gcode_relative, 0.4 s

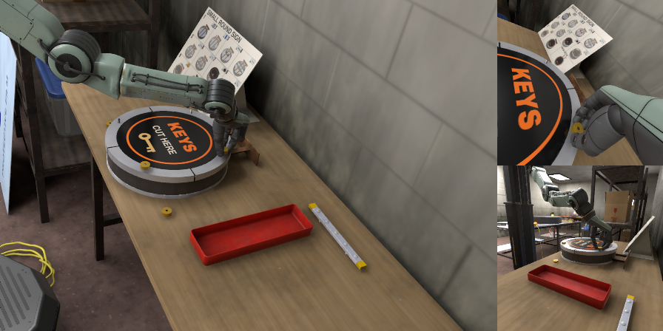R 711 -339 103, 0 -1 -100, 89 45 0, 17, tips 19 38 148, 31 75 150, 8 74 149, -14 51 67. Base. Camera -54 -1223 908, 57 57 -59, 78 -61 16

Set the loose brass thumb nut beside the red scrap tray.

G91 G1 X-8.0 Y-4.1 Z22.0 A0.0 B0.0 C0.0 S2.0
